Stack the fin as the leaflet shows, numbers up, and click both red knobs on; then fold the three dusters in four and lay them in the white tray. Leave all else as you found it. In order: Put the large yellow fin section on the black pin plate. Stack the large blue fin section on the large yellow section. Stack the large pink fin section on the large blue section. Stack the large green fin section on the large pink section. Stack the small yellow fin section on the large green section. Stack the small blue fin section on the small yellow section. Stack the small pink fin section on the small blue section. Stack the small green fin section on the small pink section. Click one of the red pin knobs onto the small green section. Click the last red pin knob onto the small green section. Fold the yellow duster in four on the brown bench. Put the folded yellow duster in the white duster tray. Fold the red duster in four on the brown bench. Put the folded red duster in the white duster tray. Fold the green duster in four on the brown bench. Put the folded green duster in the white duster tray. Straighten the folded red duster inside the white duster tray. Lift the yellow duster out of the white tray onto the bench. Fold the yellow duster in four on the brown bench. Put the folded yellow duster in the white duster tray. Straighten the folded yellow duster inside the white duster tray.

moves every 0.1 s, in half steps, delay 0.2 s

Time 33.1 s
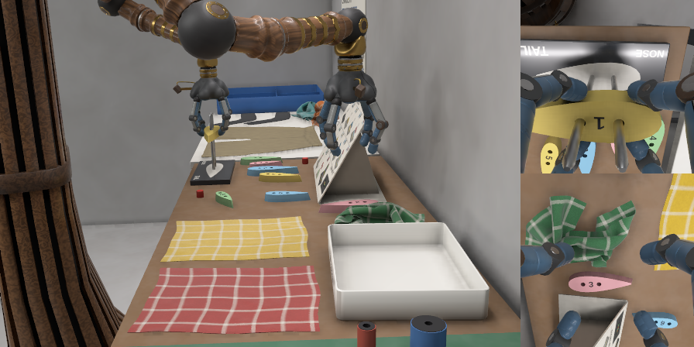C515 R554583606500600500426500567100t500440679i560500679m500560679r440500679e475509537 L457597754500600499430500571066t500543678i543501678m498457678r456499678e372485798

L498510499t499488496
L498510499t499488495
L498510499t499488495
L498510499t499488495
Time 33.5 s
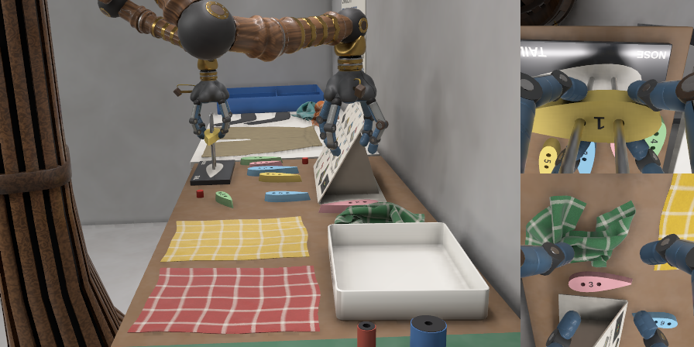C515 R554582606500600500426500567100t500440679i560500679m500560679r440500679e475509537 L457600754500600499430500571066t500543678i543501678m498457677r456499678e372486798

L498508499t499488496
L498508499t499488496
L498510499t499488496
L498510499t499488495
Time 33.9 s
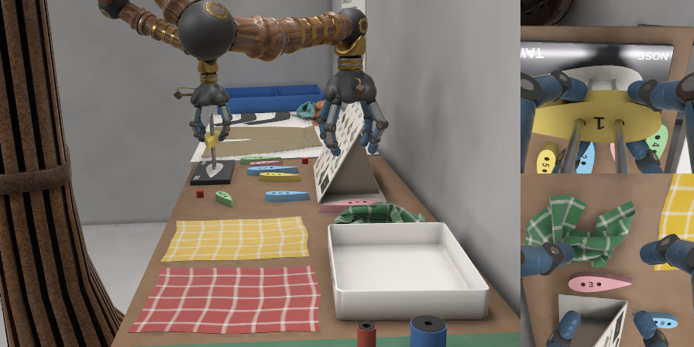C515 R554583606500600500426500567100t500440679i560500679m500560679r440500679e475509537 L457602754500600499430500571066t500543678i543501678m498457678r456499678e373488797

L498510499t499488495
L498510499t499488495
L498508499t499488496
L498508499t499488496
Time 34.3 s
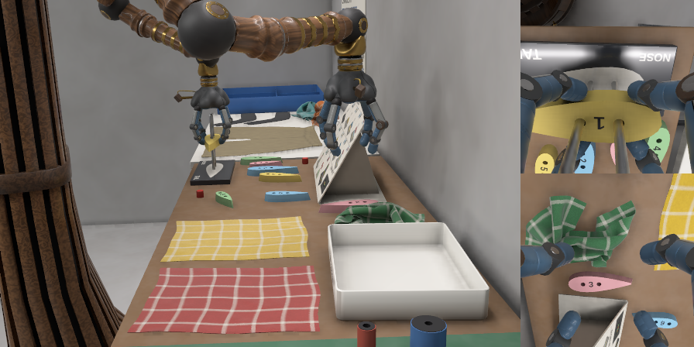C515 R554583606500600500426500567100t500440679i560500679m500560679r440500679e475509537 L457605754500600499430500571066t500543678i543501678m498457678r456499678e373489796

L498508499t499488496
L498506499t499488495
Lt499488495
Lt499488495
